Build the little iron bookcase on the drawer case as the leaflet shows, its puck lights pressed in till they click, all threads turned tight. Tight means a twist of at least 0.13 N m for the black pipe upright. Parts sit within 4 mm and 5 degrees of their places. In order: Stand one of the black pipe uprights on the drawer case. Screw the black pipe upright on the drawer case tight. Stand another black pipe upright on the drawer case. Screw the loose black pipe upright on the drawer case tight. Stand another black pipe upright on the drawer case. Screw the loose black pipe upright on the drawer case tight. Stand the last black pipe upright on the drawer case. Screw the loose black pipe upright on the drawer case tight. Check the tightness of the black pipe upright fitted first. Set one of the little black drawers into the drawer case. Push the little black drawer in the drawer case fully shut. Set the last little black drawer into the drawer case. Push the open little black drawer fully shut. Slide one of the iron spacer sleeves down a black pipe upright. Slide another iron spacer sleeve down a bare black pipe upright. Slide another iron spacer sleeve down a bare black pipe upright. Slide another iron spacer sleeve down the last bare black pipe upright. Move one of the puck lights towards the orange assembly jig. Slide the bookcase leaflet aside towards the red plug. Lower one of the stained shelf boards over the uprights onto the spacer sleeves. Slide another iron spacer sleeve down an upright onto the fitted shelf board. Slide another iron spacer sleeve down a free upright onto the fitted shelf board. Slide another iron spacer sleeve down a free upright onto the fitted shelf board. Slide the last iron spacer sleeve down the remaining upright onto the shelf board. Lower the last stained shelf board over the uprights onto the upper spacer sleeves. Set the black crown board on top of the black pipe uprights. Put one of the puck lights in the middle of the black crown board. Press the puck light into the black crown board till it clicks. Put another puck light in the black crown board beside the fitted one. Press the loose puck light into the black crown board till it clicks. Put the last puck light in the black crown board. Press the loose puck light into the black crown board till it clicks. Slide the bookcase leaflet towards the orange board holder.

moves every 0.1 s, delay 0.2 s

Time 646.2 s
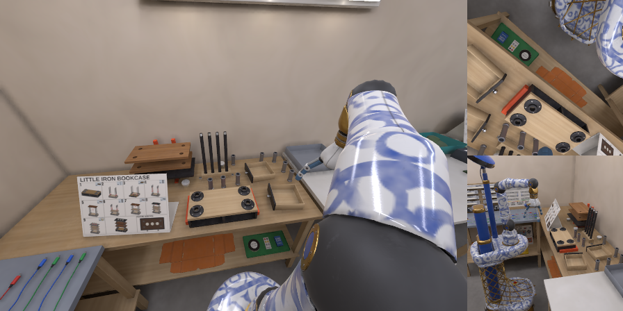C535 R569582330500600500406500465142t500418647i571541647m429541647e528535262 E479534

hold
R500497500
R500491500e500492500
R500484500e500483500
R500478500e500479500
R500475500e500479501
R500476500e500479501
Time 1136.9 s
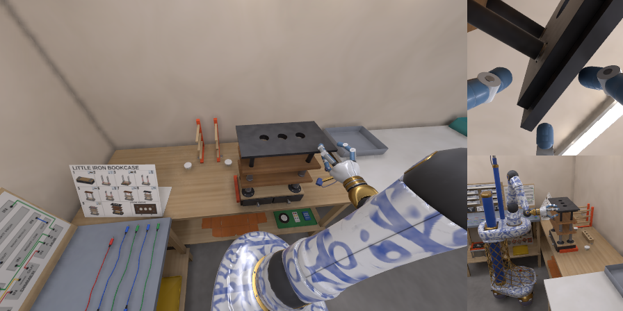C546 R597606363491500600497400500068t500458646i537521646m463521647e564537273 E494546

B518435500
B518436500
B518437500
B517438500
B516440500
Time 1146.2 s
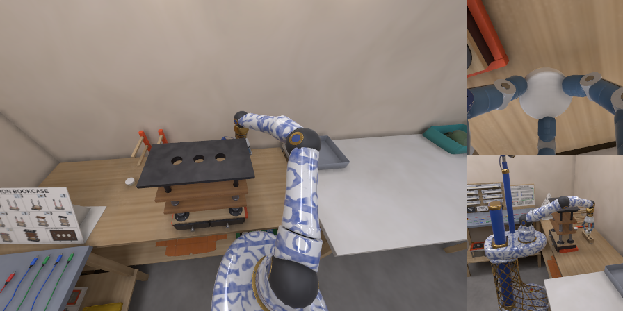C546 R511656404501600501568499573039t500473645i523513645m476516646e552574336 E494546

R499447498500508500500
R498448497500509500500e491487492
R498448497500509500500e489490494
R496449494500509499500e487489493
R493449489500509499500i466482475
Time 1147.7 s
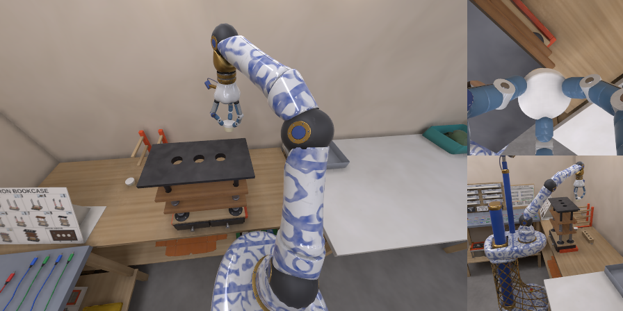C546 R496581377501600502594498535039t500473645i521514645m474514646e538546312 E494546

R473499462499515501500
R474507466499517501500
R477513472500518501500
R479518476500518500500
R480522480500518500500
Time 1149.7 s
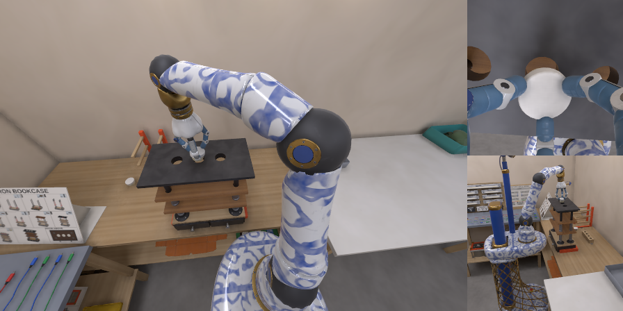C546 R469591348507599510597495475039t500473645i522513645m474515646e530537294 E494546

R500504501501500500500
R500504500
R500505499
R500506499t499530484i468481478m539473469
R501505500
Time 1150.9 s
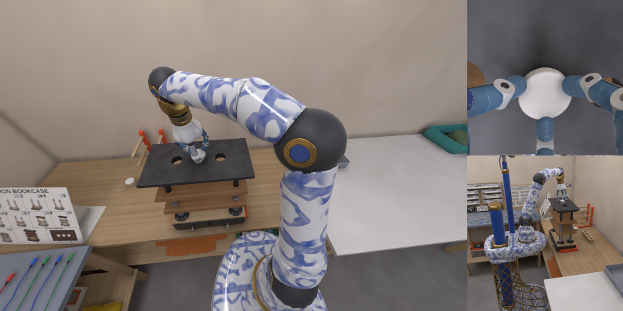C546 R469596350510599513597494475039t500473645i522513646m474515646e529537294 E494546

R500506500t500499500i501501500m499500500
R500505500t500499500i502501500m499500500
Rt500498500i503502500m499500499
Rt500494500i507504500m496502499
Rt500492501i510506501m495503500
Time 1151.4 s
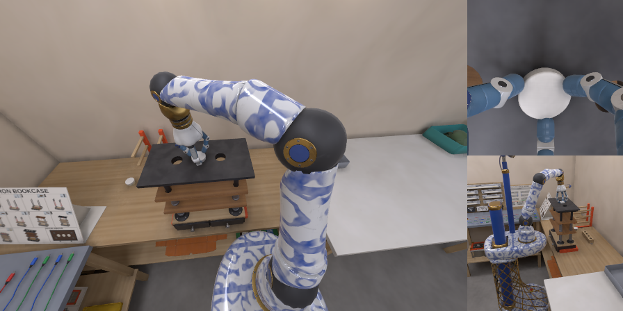C546 R469599350510599513597494475044t500470645i523514646m472517647e529537294 E494546

Rt500494501i507504501m495502500
Rm498501501
R500499500m499500500
R500496500
R500492500
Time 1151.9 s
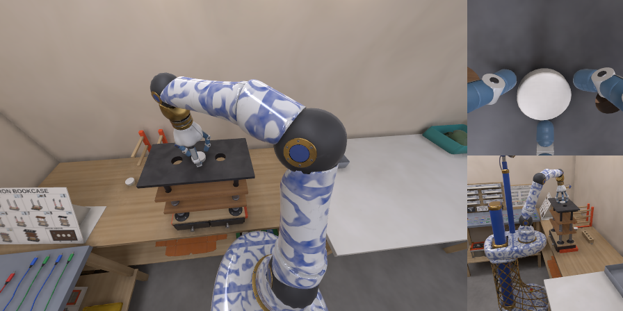C546 R469599350510599513597494475060t500462646i532519646m467519646e529537294 E494546

R500490500
R500490500
R500494500
hold
hold
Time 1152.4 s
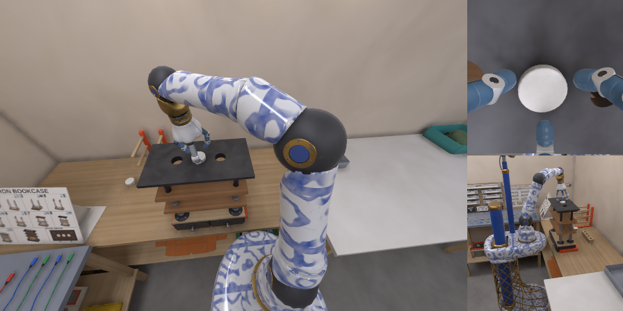C546 R469595350510599513597494475060t500462646i533519647m467519646e529537294 E494546

Rt500502500i498499500m502499500
Rt500508500i493496500m507496500
Rt500511500i490494500m510494500
Rt500511500i490494500m510494500
Rt500511500i489494500m510494500
Rt500503499i495497498m504498498
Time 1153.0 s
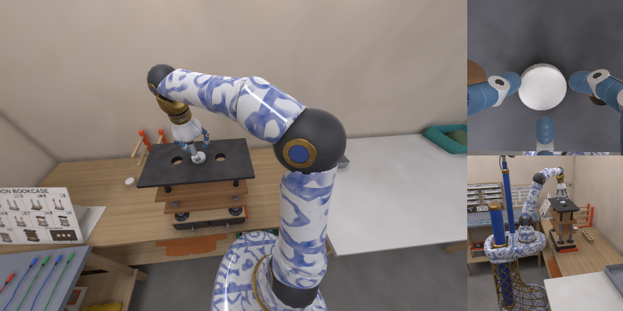C546 R469595350510599513597494475047t500469646i527516647m472516646e529537294 E494546

Rt500514494i482490491m518490491
Rt500503500i498499500m503499500
R500501500t500507498i492495497m508495497
R500503500t500515493i481489488m518490489
R501506500t500498501i502501501m498501502
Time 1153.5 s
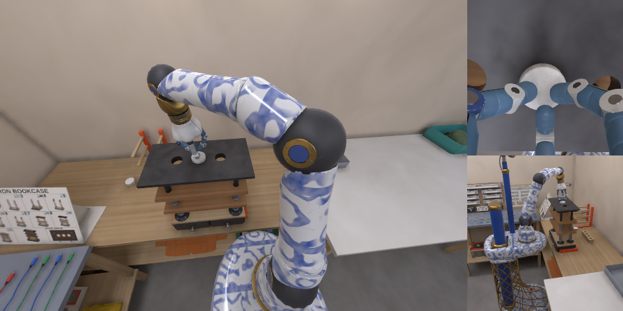C546 R469595350510599513597494475012t500484643i511506642m488507642e529537294 E494546

R501508500t500504499i494497498m506497498
R500508500t500491505i511507506m490506506
R500507500
R501506500t500491505
R500507500t500489505m492505504
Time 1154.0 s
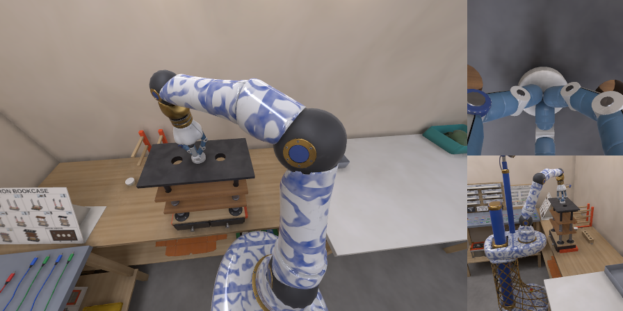C546 R469598350510599513597494475003t500489642i507504642m492504642e529537294 E494546

R500507500t500488505m491506505
Rt500486506i501501501m489507506
Rt500485507m488508506
Rt500484507m487509506
Rt500482507m486510507
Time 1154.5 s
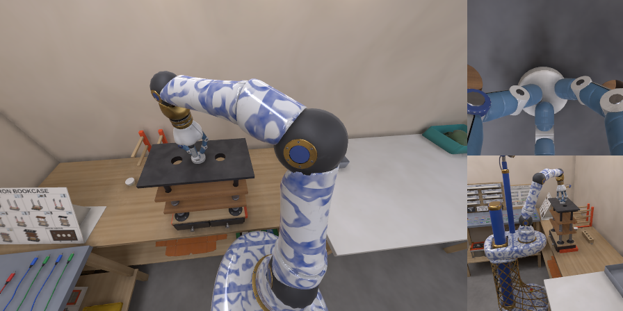C546 R469598350509599513597494475012t500488643i517509647m490505643e528537294 E494546

R499510501t500481507m485510507
R499513501t500480507m484511507
R499514501t500478508m483512507
Rt500477508m482513508
Rt500476508m480514508
Rt500474508m479514508
R499513501t500471508i502501500m476517508
R499509501t500463507i507504500m469521507
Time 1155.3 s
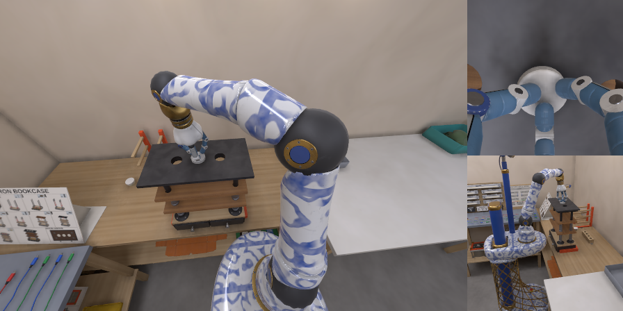C546 R469598350509599513597495475014t500487643i517510647m489506643e528537294 E494546

R498503501t500455505i511507500m461526505
R498494500t500451501i515508500m456528501
R499484500500499499500t500479497i516509500m453527496e500501503
R499476504502495499500t500503498i515509500m481509496
R497478509502490497500t500513500i510506500m507493500
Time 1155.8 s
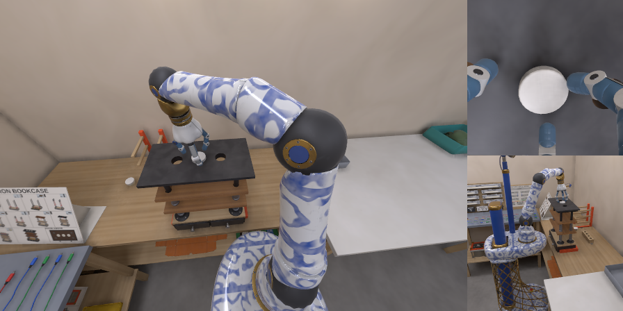C546 R469595350509599512597494475083t500439648i529517647m454529649e529537293 E494546

R494487513501486496500t500511500m517488502
R493495514501485496500
R494498514501485495500m508495500
R495498513501486495500
R495499511501489497500
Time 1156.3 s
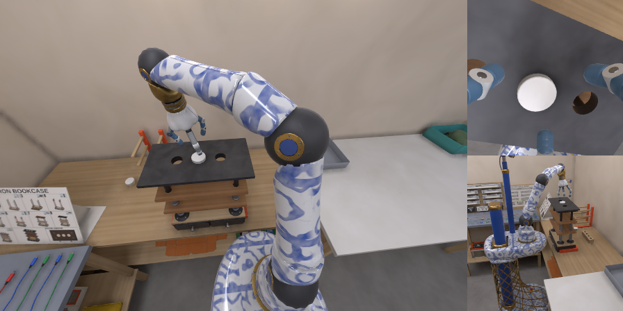C546 R467587355512598517599489496082t500451647i541524647m456525647e526539299 E494546

R497500507501492498500
R499500503
hold
hold
hold
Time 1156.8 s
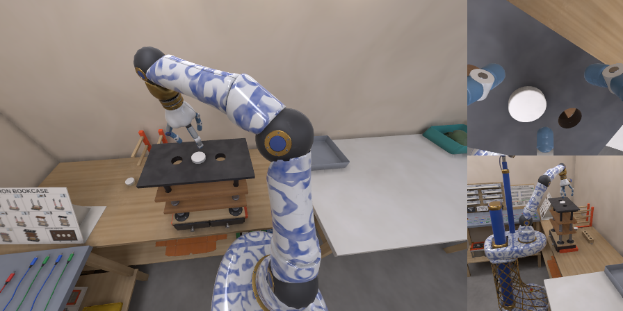C546 R465587360514597520598484511080t500452647i541524647m458524647e523542304 E494546

hold
B500501500
B500504500
B501509500
B501514500
B501519500
B501524500
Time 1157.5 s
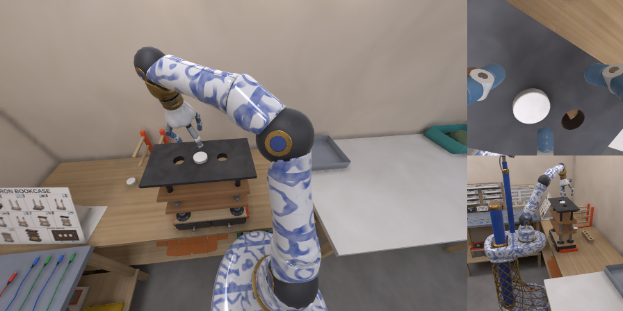C546 R465587360514597520598484511080t500452647i541524647m458524647e524542304 E494546

B501528500
B502532500
B502537500
B502541500
B502543501
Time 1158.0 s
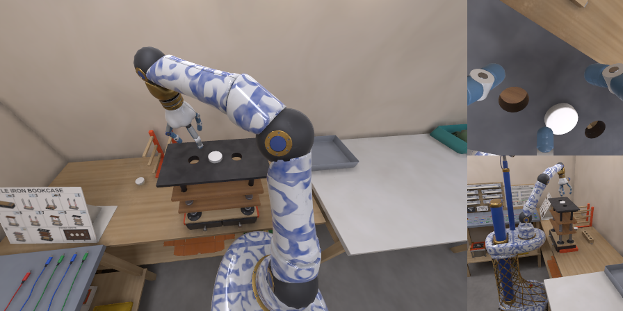C546 R465587360513597520598484511080t500452647i541524647m458524647e525542304 E494546

B503545501
B503549500
B503550500
B502552500
B502553500
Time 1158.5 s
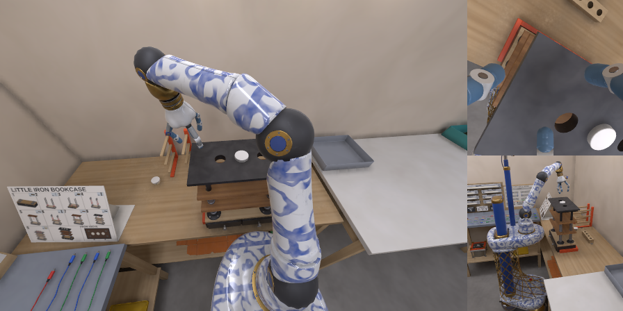C546 R465587360514597520598484511080t500452647i541524647m458524647e526542304 E494546

B503554500
B503554501
B503553501
B503552500
B503551500
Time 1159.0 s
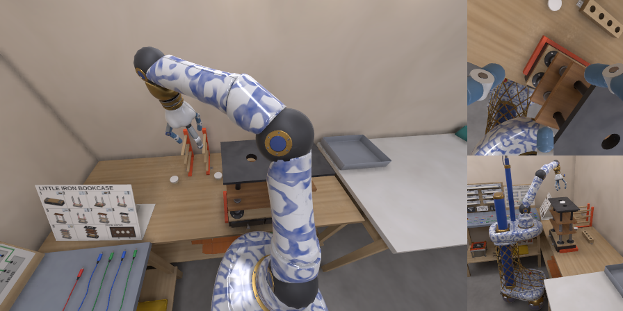C546 R465587360514597520598484511080t500452647i541524647m458524647e526542304 E494546

B502550500
B502547500
B503545500
B503541500
B502538500
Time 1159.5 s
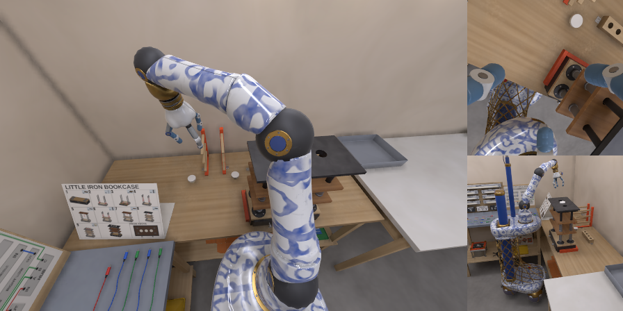C546 R465587360514597520598484511080t500452647i541524647m458524647e526542304 E494546

B501534501
B501531500
B502527500
B502522500
B501517500
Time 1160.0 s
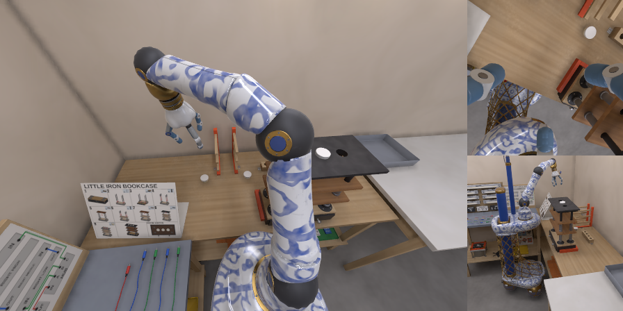C546 R465587360514597520598484511080t500452647i541524647m458524647e525542304 E494546

B500512500
B500507500
hold
hold
hold
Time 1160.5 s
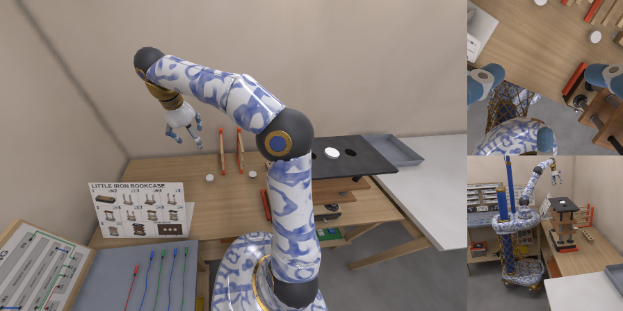C546 R465587360514597520598484511080t500452647i541524647m458524647e524542304 E494546

hold
R505506502500497499500
R510512503501493498500
R512520505501488496500
R510527506500484495500
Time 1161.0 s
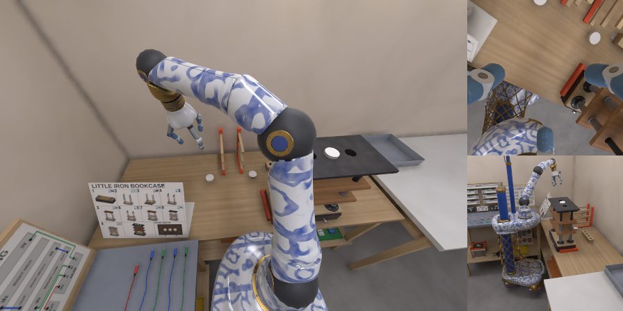C546 R466589360514597520597483514080t500452647i541524647m458524647e524542303 E494546

R510532508500482494500
R510531508501483494500
R510531507501483493500e508502505
R510531507500482493500
R510531507500483493500
